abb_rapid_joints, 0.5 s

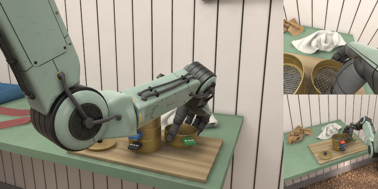R joints 23 13 84 28 -64 -7, 659 -111 60, 9 41 -91, 97 -23 0, 97, tips 20 0 149, 27 116 149, 5 117 150, -16 111 146. Torso joints 748. Camera -140 -343 397, 88 40 -25, 41 -91 -2
MoveAbsJ [23.0,13.0,84.4,28.5,-64.0,-6.6], vmax, fine, tool0;
g_MoveTo 97.2;
Set_thumb [19.6,-0.3,148.7];
Set_index [27.0,115.5,149.3];
Set_middle [4.6,116.6,149.7];
Set_ring [-16.2,111.0,145.7];
Set_torso [747.9];

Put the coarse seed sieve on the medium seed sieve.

MoveAbsJ [21.5,13.3,100.5,21.5,-76.1,7.7], vmax, fine, tool0;
g_MoveTo 82.3;
Set_thumb [20.6,18.4,149.6];
Set_index [26.5,101.4,150.5];
Set_middle [4.8,111.6,149.9];
Set_ring [-16.3,111.1,145.8];
